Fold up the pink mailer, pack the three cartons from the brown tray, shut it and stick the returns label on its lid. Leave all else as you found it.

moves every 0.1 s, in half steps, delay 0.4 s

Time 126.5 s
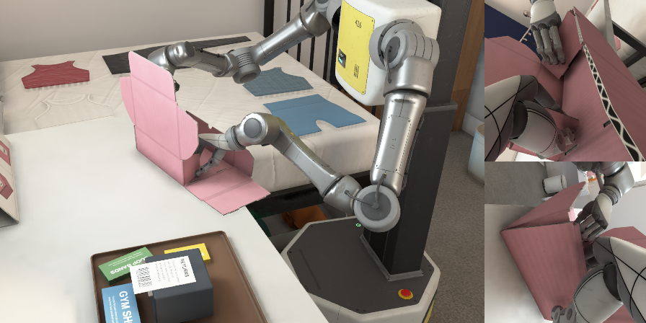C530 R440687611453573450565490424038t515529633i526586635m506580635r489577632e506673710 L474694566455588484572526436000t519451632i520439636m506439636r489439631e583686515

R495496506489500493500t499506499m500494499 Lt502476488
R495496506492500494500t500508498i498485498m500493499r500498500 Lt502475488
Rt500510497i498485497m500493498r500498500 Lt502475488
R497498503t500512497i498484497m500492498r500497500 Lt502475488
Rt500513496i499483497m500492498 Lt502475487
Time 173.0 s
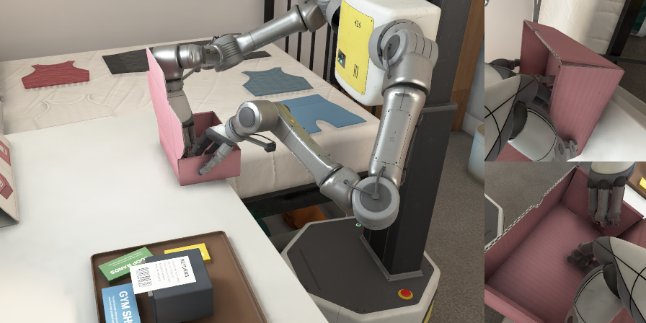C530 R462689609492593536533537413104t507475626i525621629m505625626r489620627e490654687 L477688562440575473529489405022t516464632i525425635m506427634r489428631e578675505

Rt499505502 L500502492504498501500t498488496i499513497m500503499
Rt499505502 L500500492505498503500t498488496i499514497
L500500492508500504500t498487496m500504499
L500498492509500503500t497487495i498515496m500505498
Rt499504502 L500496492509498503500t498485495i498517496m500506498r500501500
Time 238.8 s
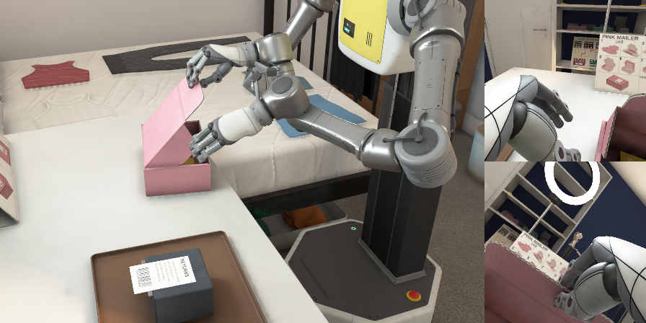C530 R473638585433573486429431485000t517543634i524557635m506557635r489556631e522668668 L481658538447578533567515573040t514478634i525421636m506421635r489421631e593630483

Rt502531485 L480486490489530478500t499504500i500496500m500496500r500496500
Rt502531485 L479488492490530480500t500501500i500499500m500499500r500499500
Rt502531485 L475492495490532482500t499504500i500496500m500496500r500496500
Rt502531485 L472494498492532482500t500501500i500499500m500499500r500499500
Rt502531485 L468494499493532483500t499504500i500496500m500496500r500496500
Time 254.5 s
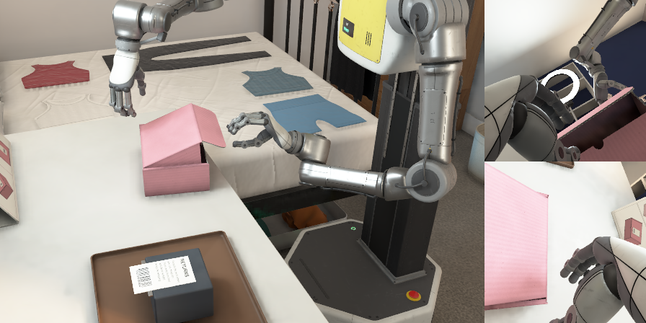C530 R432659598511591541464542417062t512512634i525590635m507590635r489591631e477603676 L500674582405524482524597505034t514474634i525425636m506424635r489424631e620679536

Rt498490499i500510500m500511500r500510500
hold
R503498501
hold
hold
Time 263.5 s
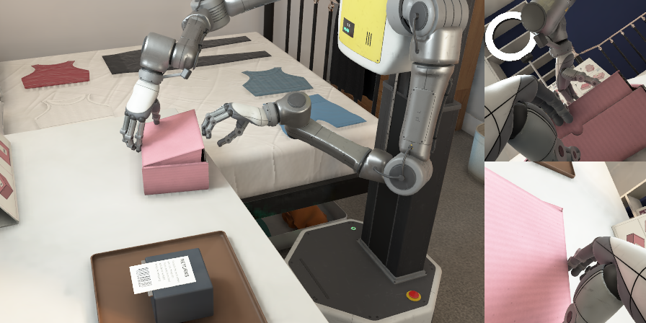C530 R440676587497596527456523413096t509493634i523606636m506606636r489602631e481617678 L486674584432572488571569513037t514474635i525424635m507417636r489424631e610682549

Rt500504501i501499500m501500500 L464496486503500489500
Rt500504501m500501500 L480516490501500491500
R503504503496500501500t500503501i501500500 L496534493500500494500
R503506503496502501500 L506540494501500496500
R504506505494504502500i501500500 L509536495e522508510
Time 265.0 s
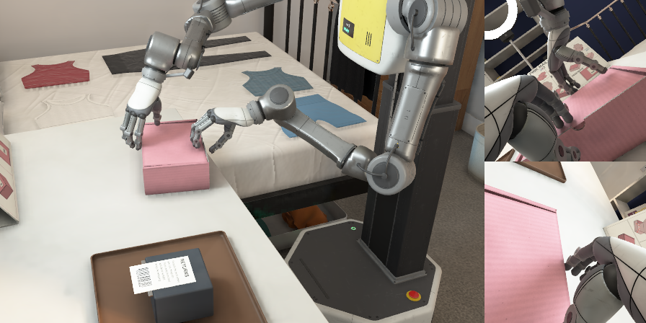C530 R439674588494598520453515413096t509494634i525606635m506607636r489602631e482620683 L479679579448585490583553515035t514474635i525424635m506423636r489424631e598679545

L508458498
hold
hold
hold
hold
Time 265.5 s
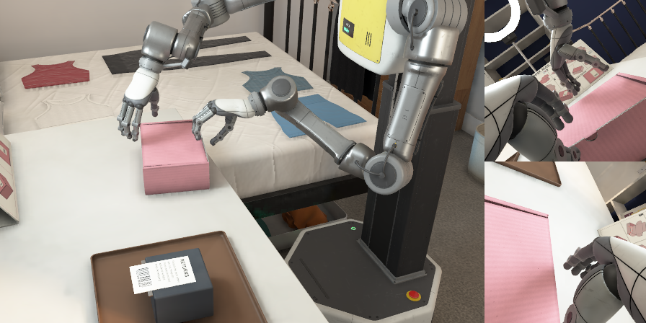C530 R438669588494598520453515413098t509494634i525608635m506608636r489608631e481616684 L480671578448585490583553515033t514474635i525424635m506425635r489424631e596679544

R503466529487492500500 L508468491502512493500e478484463
R504436560475482500500t500501500i500498500m500499500r500498500 L514440483503524484500e459468431
R507432584469480501500t500502501m500500499 L514436479500530481500e455458418
R512446593470482499500t500508501i500494501m500498500r500494500 L511446476499532484500e459454416
R519458599474486498500t500501499i500497500m500498500r500498500 L506458473498530486500
R524468604477486499500t501503499i500495500m500494500r500496500 L503466470496526489500
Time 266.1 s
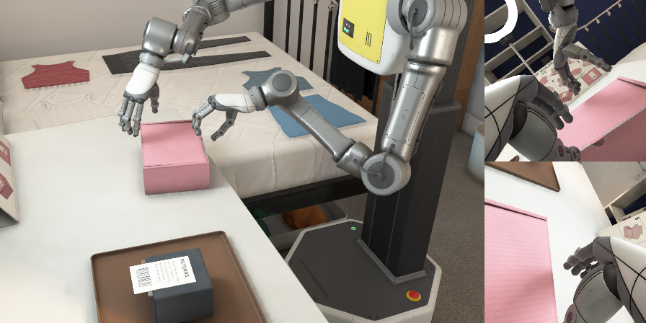C530 R438664592494599514457510410098t509494634i525608635m506608636r489608631e481615688 L481667577450587494586550511034t514474635i525424635m506425635r489424631e594678542

R529474604479488498500t501503499i500493500m500492500r500494500 L500468466493526490500
R529478600482490497500t501508500i500491500m500490500r500490500 L499468465489528491500t500499500i500501500m500501500r500501500
R521484573487492498500t502510500i500490500m500490500r500489500 L497470457487530492500
R513492542t502511500i500489500m500489500r500489500 L495474451483530493500i500501500
R507496515497498499500t502510500i500490500m500489500r500494500 L491478446482530495500i500501500
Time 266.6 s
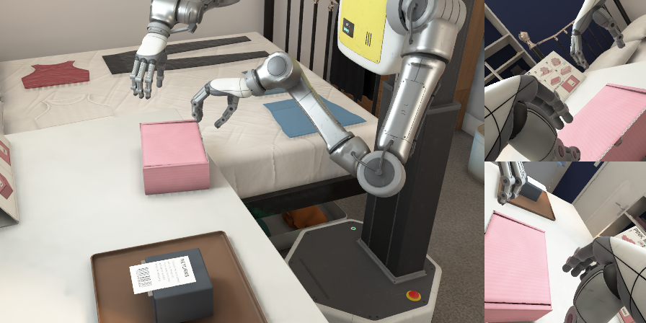C530 R443653616493599489471487405087t510499634i525601635m506603635r489603631e490611721 L483655570462592503591538486034t514474635i525424635m506425635r489424631e585666521

R503498503t501508500i500495500m500495500r500495500 L488482443480530498500t500499500i500501500m500501500r500501500
Rt501503500i500497500m500495500r500496500 L487486439480530502500
Rt500503500i500499500 L486490443483528505500
Rt500504500i500496500 L492494463489516504500
Rt500500501i500499500
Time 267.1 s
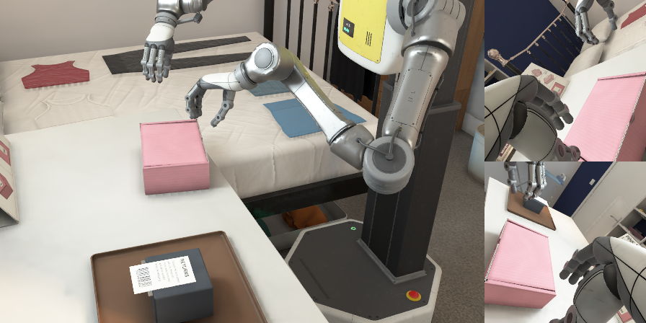C530 R446650629494598480475479405056t513514634i525585636m506587635r489588631e499605738 L481649558468595498585528456032t515473635i525426635m506425635r489425631e581648501

Rt500501500i500501500
Rt500499500i500502500
hold
hold
hold
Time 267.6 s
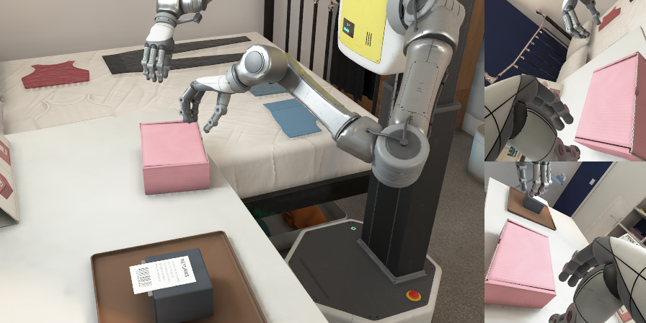C530 R446650629494598480475479405049t513518634i525582636m506583635r489585631e500605738 L479647549466594493576523440030t515473635i525426635m506426635r489426631e583636490

B499503498
B497507495
B496511492
B495514490
B494518488
B493521485
B492524483
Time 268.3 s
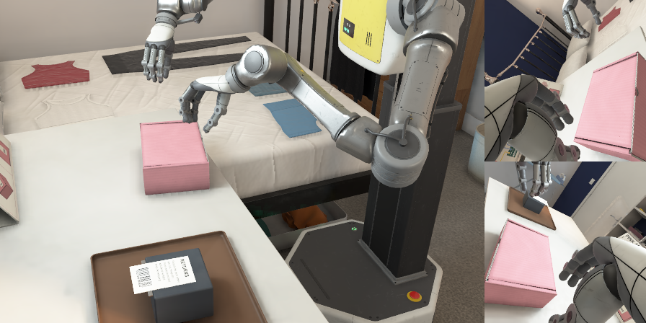C530 R447650629494598480475479406050t513518634i525584636m506583635r489585631e501605738 L479647549466594493576523439030t515473635i525426635m506426635r489426631e583636490

B490528481
B489531478
B488535475
B487538473
B486541471
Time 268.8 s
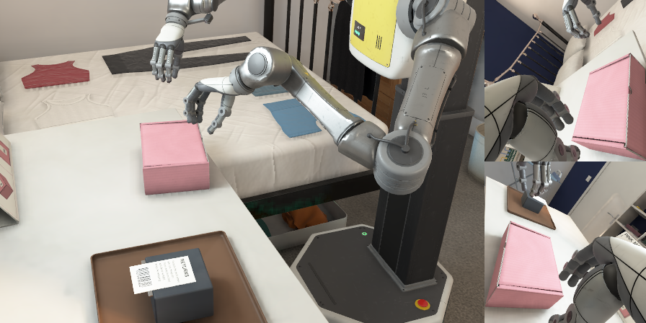C530 R454650629493598480470479407050t513518634i525584636m506583635r489585631e513605735 L482647547466594495573523436030t515473635i525426635m506426635r489426631e582636483

B485544470
B484547468
B484549465
B483552463
B482555462
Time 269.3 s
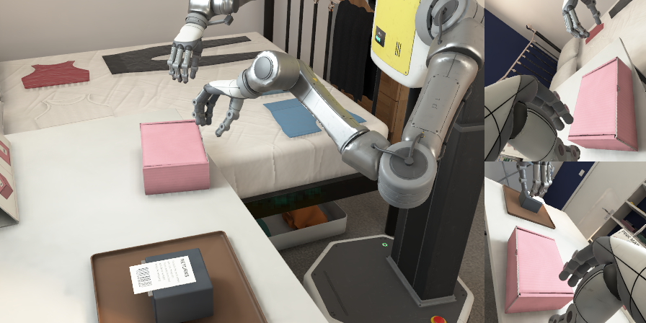C530 R467650628491598481461479410050t513518634i525584636m506583635r489585631e536605728 L487647544465594498567523429030t515473635i525426635m506426635r489426631e581636471

B481557460
B481560458
B480562457
B480564456
B479565454
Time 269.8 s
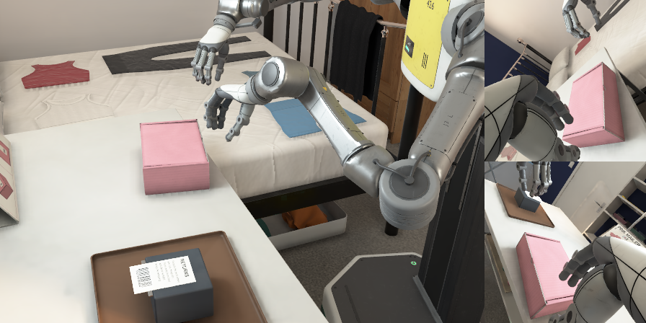C530 R485650624489598482450479416050t513518634i525584636m506583635r489585631e567605714 L494647538465594503557523421030t515473635i525426635m506426635r489426631e578636453

B479567453
B478568452
B478570451
B478571451
B477572450
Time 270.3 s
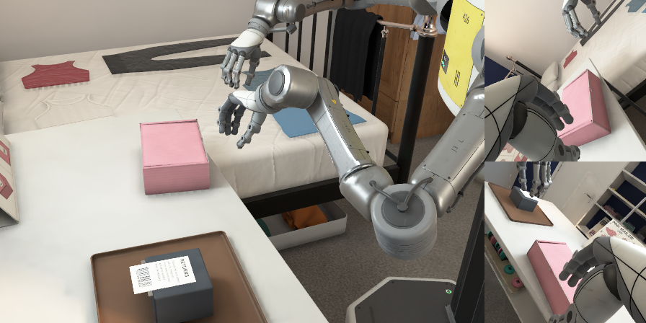C530 R506650617486598484437479425050t513518634i525584636m506583635r489585631e602605692 L501647530466594508543523413030t515473635i525426635m506426635r489426631e570636433

L499500498 B477573449
B477573449
B477574449
B477574448
B477574448
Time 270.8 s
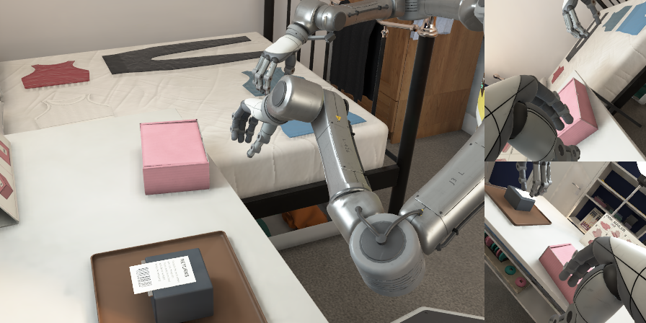C530 R528650604484598487424479438050t513518634i525584636m506583635r489585631e636605661 L508647520468594514527523406030t515473635i525426635m506426635r489426631e558636412

R501498497 B476574449
B477573449
B477573449
B477573449
B477571450
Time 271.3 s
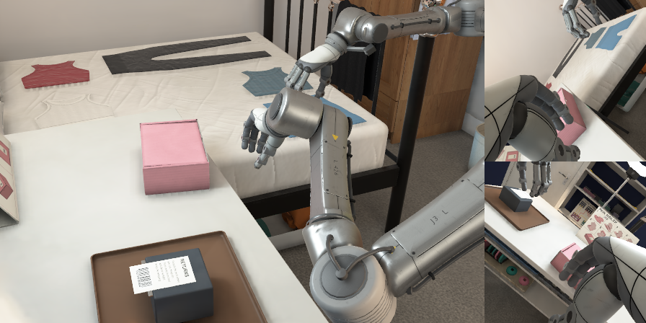C530 R549650587481598490414479454050t513518634i525584636m506583635r489585631e665605622 L513647508472594520508523403030t515473635i525426635m506426635r489426631e541636393

B478570451
B478569452
B479568453
B479566454
B479565455
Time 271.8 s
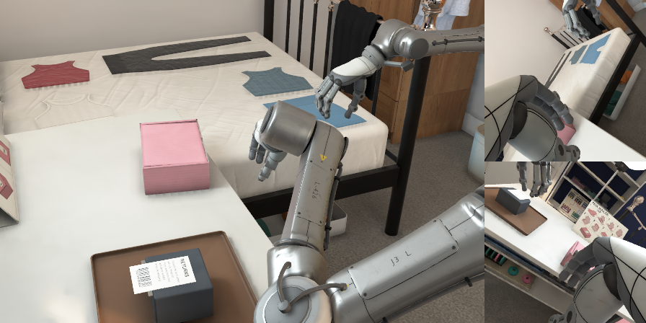C530 R566650566480598494407479471050t513518634i525584636m506583635r489585631e686605579 L515647496476594525490523403030t515473635i525426635m506426635r489426631e521636377

B480563456
B481560458
B481558459
B482556461
B483554462
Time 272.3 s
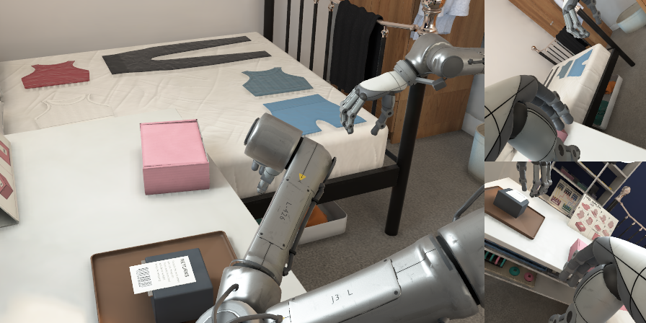C530 R577650544479598498403479488050t513518634i525584636m506583635r489585631e698605536 L515647484481594529473523407030t515473635i525426635m506426635r489426631e500636366

B483551464
B484548466
B485545469
B486542471
B486539472
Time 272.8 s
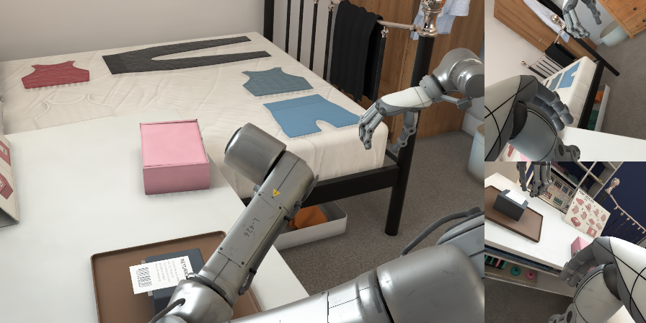C530 R584650524479598501402479502050t513518634i525584636m506583635r489585631e702605498 L513647474485594532459523412030t515473635i525426635m506426635r489426631e481636360

B487536474
B489533477
B490530480
B491526482
B492523484
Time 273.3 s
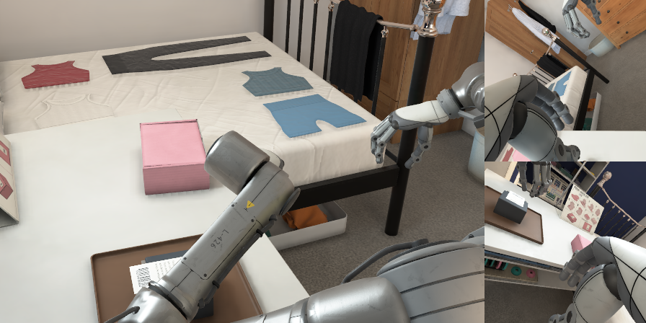C530 R587650509479598503403479514050t513518634i525584636m506583635r489585631e702605468 L511647467489594533449523417030t515473635i525426635m506426635r489426631e466636357

B494519486
B495515489
B496512492
B496509494
B498505496
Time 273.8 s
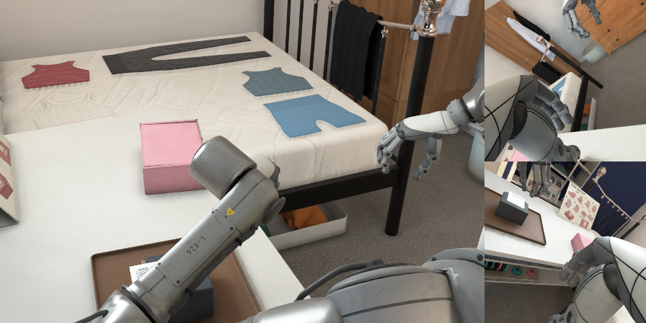C530 R587650498480598505404479521050t513518634i525584636m506583635r489585631e699605449 L509647462492594534443523421030t515473635i525426635m506426635r489426631e455636356

hold
hold
hold
hold
hold
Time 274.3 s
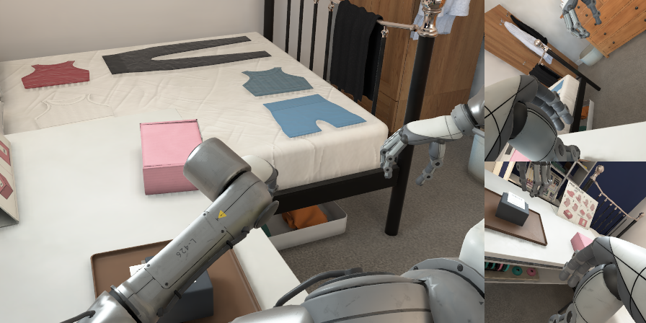C530 R588650494480598506405479524050t513518634i525584636m506583635r489585631e698605442 L508647460493594534441523423030t515473635i525426635m506426635r489426631e452637356

hold
hold
L464504473507504496500
L429508447517508493500
L409512432522510491500
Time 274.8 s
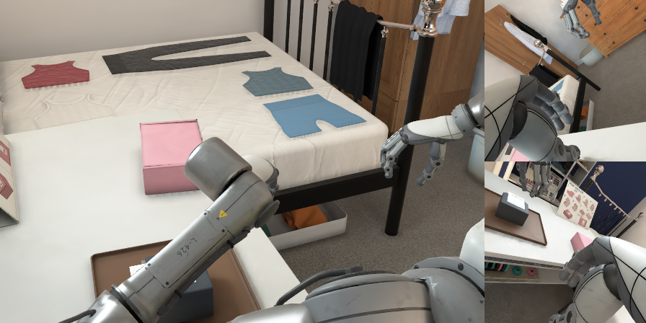C530 R588650494480598505405479524050t513518634i525584636m506583635r489585631e698605442 L509647461492594534441523423030t515473635i525426635m506426635r489426631e452636356

L408514435522512489500
L410518440522514489500
L412520448524514488500
L419520456522512489500e470412424
L428518464518510490500e492462448
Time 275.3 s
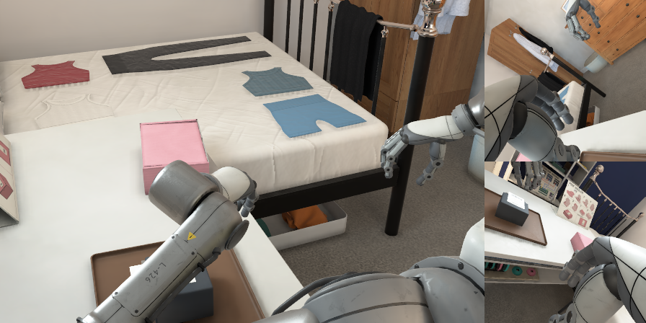C530 R588650494480598505405479524050t513518634i525584636m506583635r489585631e698605442 L497649453498590543439533428030t515473635i525426635m506426635r489426631e445635337

L433516469518510490500e523546459
L433518469519512488500e549604468
L431520467523516486500e558616486
L432520471525518486500e555598510
L436524476524518484500e545578530
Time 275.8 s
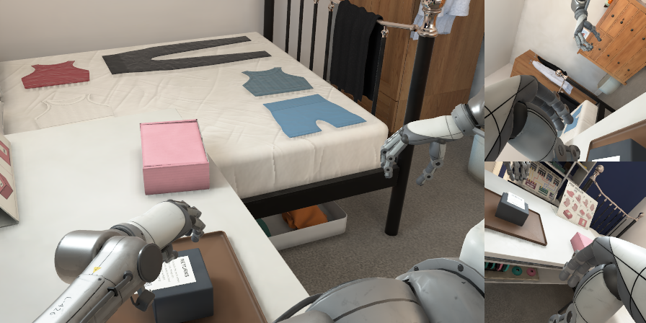C530 R588650494480598505405479524050t513518634i525584636m506583635r489585631e698605442 L475654440512579560435552444030t515473635i525426635m506426635r489426631e438618311

L438526482522518485500
L444528488521516487500
L456528495517514488500
L470532505510510493500
L484536522503506497500
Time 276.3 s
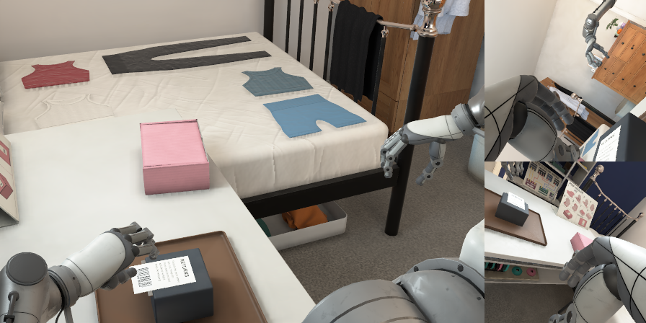C530 R588650494480598506405479524050t513518634i525584636m506583635r489585631e698605442 L458658433530562573437570466030t515473635i525426635m506426635r489426631e451643308

L493538538
L498540553
L502534552
L503516530
L504502507
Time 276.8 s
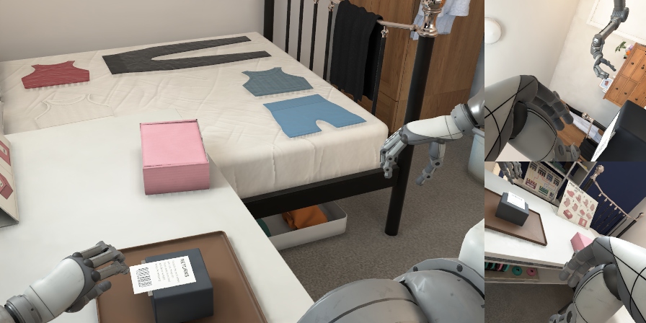C530 R588650494480598506405479524050t513518634i525584636m506583635r489585631e698605442 L447666434542548577441579483030t515473635i525426635m506426635r489426631e456650322

hold
L501498496
L504504501
L518516505e504504505
L530522507t500497500i500503500m500502500r500502500
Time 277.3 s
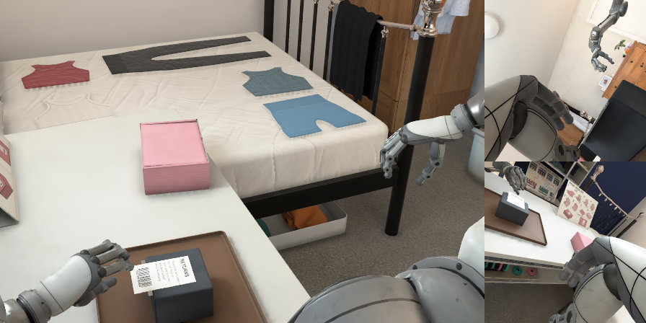C530 R588650494480598505405479524050t513518634i525584636m506583635r489585631e698605442 L447673444543548576441579483030t515473635i525426635m506426635r489426631e457651335

L532516507t500495499i500502500m500501500r500503500
L528508504t500498500i500501500r500500501
L522504504t501497500i500502500m500503500r500502500
L515502502t501496500i500505500m500504500r500505500
L508500500t501495500m500504500
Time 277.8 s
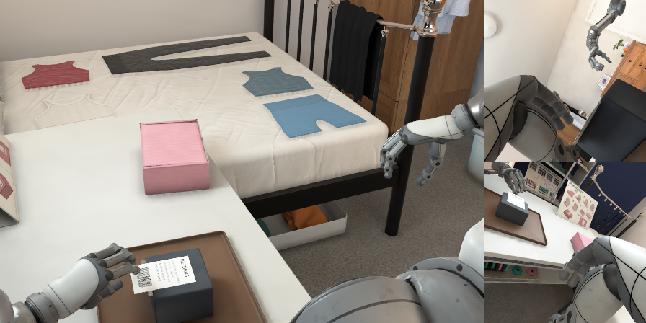C530 R588650494480598505405479524050t513518634i525584636m506583635r489585631e698605442 L450676445542549576441579482029t515472635i525427635m506427635r489426631e458652334

L504500499t501496500i500505500m500505500r500505500
Lt501496500i500505500m500504500r500505500
Lt501496500i500505500m500505500r500505500
Lt501496500i500501500m500505500r500505500
Lt501496500m500505500r500505500
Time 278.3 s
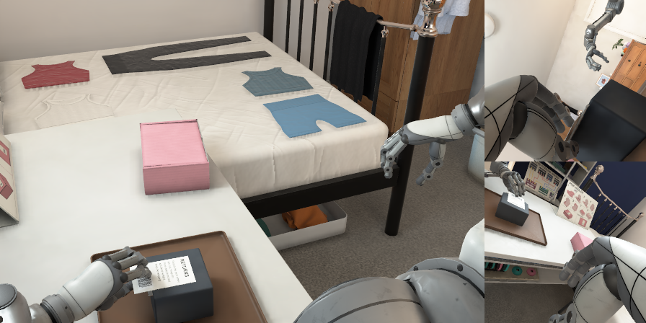C530 R588650494480598505405479524050t513518634i525584636m506583635r489585631e698605442 L455678446542549576441579482018t516466634i525432635m506431635r489432631e460655334

Lt501496500m500505500r500505500
L502494499t501496500m500505500r500505500
L502492499t501496500m500505500r500504500
L501486497i500502500m500501500
L501474497t500494498i500505499m500501499
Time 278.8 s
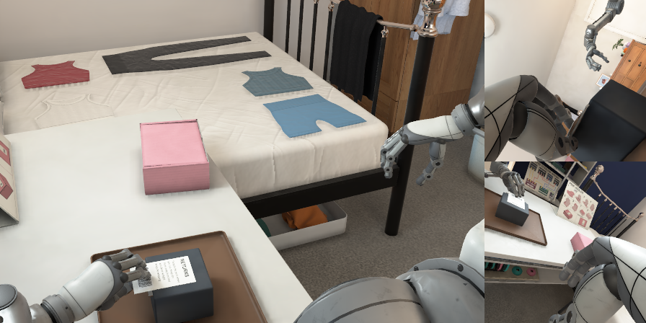C530 R588650494480598505405479524050t513518634i525584636m506583635r489585631e698605442 L455678446542549576441579482008t517461634i525435636m506439635r489439631e460655334

L504464499t501489495i499508497m500502497
L504460499t501485493i499509496m500505497
L504456499t501487495e487488493
L504452499t500489496i499506498m500506498e485484492
L506448498t500489496e486484494
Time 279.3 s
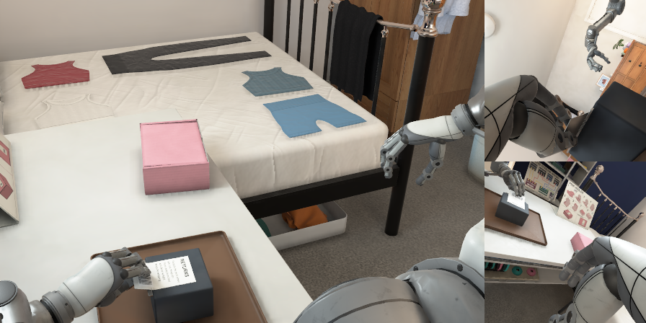C530 R588650494480598505405479524050t513518634i525584636m506583635r489585631e698605442 L455675446542549576441579482000t517456634i525437636m506442636r489444632e460654333

L504444499t500489496e487486493
L504438499t500489496m499506497e486484494
L506434500t500488495e484480495
L506442500t500488495e485482498
L504466499t500488496
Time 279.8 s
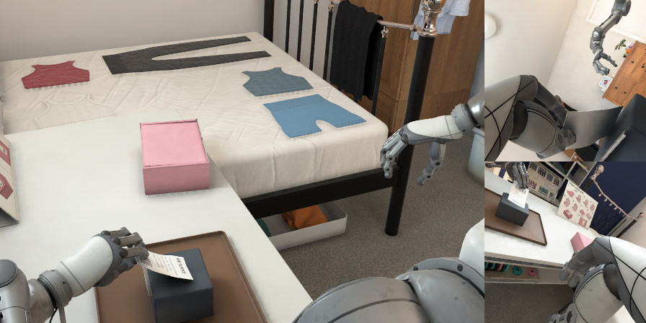C530 R588650494480598505405479524050t513518634i525584636m506583635r489585631e698605442 L456663446542549576441579482000t518453633i524440634m507442635r489445632e456651329

Lt500489496i499507498
Lt500489496
L501500497502500499500t500488495r500501500
Lt500488495i499507497
Lt500488495m500506497
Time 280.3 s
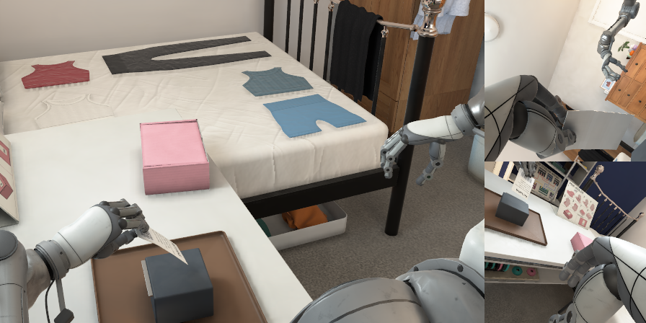C530 R588650494480598505405479524050t513518634i525584636m506583635r489585631e698605442 L457649447542549576441579482000t518453633i524440634m506443635r489445632e452647327

Lt500488495
Lt500488495
L502496499t500488495
Lt499488495
Lt499488495
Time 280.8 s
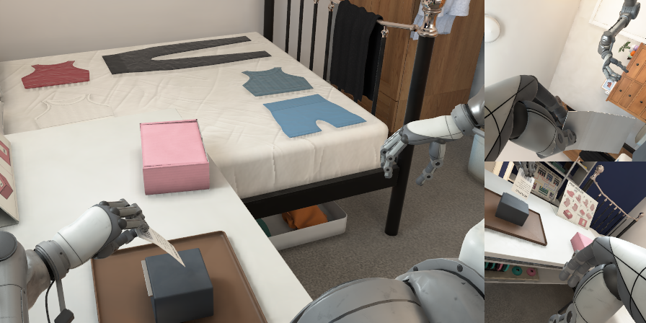C530 R588650494480598505405479524050t513518634i525584636m506583635r489585631e698605442 L457649446542548577441579483000t518453633i524440634m506443635r489445632e453647327

Lt499488496
Lt499488496
Lt499488496
Lt499488495 B501499501
Lt499488495 B502496503
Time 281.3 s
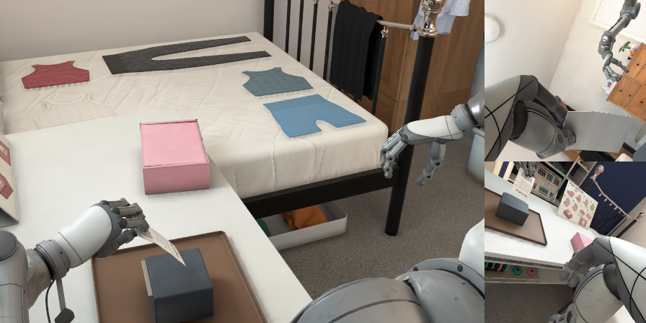C530 R588650494480598505405479524050t513518634i525584636m506583635r489585631e698605442 L457649447542548577441579483000t518453633i524441634m507443635r489445631e453647327

Lt499489495 B503492505
Lt499489495 B504488508
Lt499489495 B506485510
Lt499488496 B508481513
Lt499488496 B510478515
Lt499488496 B511474518
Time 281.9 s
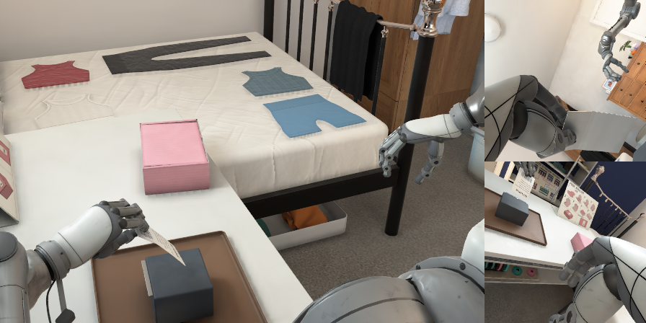C530 R587650496480598505405479523050t513518634i525584636m506583635r489585631e698605444 L457649447542548577441579482000t518454633i524441634m507443635r489445631e454647327

Lt499488496 B512471520
Lt499489496 B514468522
Lt499489495 B515465524
Lt499489495 B517461526
Lt499489495 B518458528
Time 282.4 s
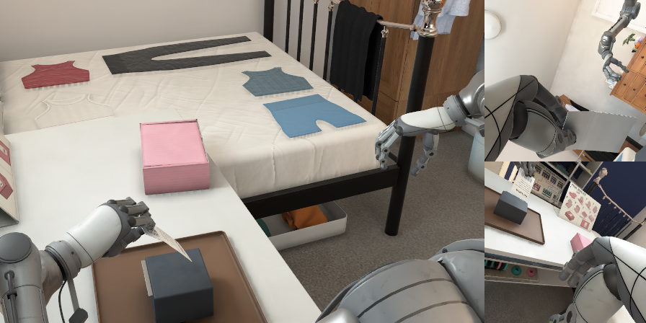C530 R587650504480598504404479517050t513518634i525584636m506583635r489585631e700605458 L459649448537548579442579479000t518454633i524441634m507443635r489445631e462647329

Lt498489496 B519456531
Lt498489496 B521453533
Lt498489496 B522450534
Lt498488496 B523448536
Lt498489496 B524445538
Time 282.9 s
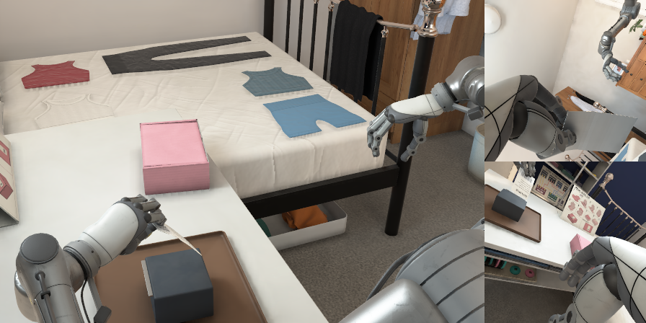C530 R586650519479598502402479508050t513518634i525584636m506583635r489585631e703605483 L464649451530548582445579473000t518454633i524441634m507443635r489445631e478647332

L502498499t498489496 B526443539
Lt498489496 B527441540
Lt498489496 B527439542
Lt498489496 B528438543
Lt498489496 B529436544
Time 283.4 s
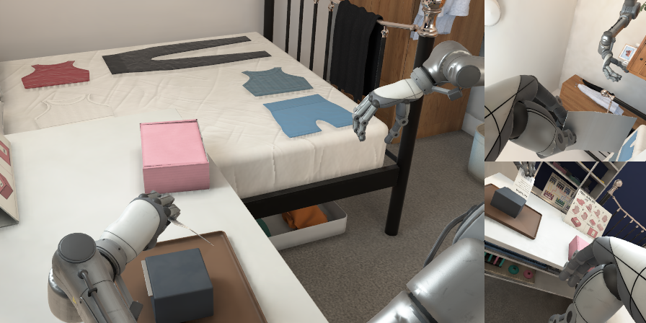C530 R581650539479598499402479495050t513518634i525584636m506583635r489585631e702605517 L470649455518548586449579466000t518454633i524441634m507443635r489445631e499647339

Lt498489496 B530434545
Lt498489496 B530433547
Lt498489496 B531433547
Lt498489496 B531431547
Lt498489496 B532431548
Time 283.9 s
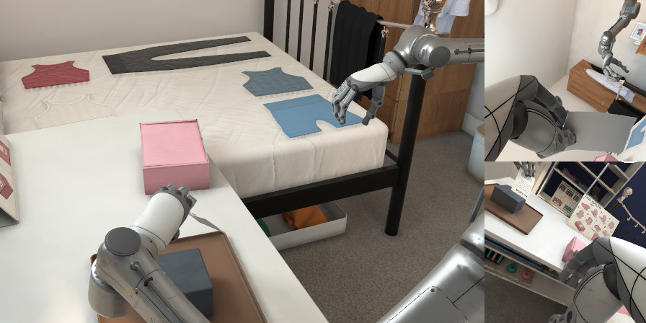C530 R572650561480598496404479479050t513518634i525584636m506583635r489585631e695605559 L475649461504548587455579459000t518454633i524441634m507443635r489445631e522647351

Lt498489496 B532430549
Lt498489496 B532430549
Lt498489496 B532430548
Lt497489496 B532430548
Lt497489496 B532430549
